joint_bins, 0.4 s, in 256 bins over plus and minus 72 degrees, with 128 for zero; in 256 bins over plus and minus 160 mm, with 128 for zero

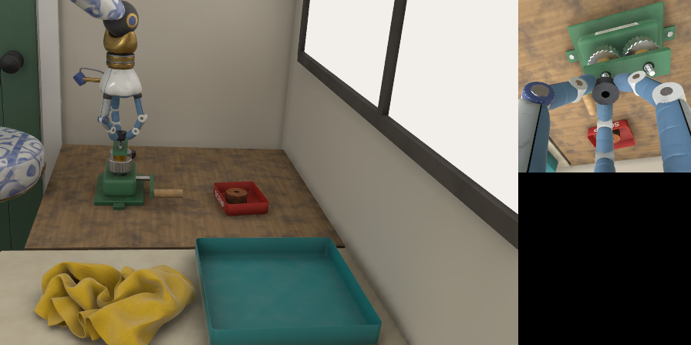R joints 68 37 85 127 -44 58 -4, 401 4 154, 0 0 -100, 68 73 0, 22, tips 0 -18 146, 17 10 146, -16 10 146. Torso joints 524. Base. Camera 445 -1360 586, 19 92 -35, 98 -17 8

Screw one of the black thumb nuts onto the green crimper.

128 149 139 128 111 144 55 12 128 128 128 128 128 128 128 128 128 127 128 128 128
